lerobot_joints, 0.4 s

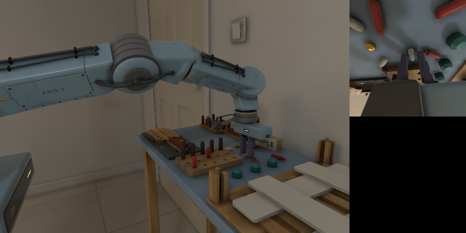R joints 16 76 39 39 -65 87 -23, 771 -63 21, 0 0 -100, 11 -99 0, 19. Torso joints 500. Base. Camera 341 -554 278, 38 90 -23, 92 -40 -4
{"j1.pos": 15.7, "j2.pos": 76.1, "j3.pos": 38.6, "j4.pos": 39.2, "j5.pos": -64.8, "j6.pos": 86.8, "j7.pos": -22.9, "grip.pos": 26, "t1.pos": 499.9, "forward.pos": 0.0, "left.pos": 0.0, "turn_left.pos": 0.0}

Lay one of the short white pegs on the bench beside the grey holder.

{"j1.pos": 15.8, "j2.pos": 76.7, "j3.pos": 38.5, "j4.pos": 39.2, "j5.pos": -64.7, "j6.pos": 86.0, "j7.pos": -22.7, "grip.pos": 26, "t1.pos": 499.9, "forward.pos": 0.0, "left.pos": -0.1, "turn_left.pos": 0.0}
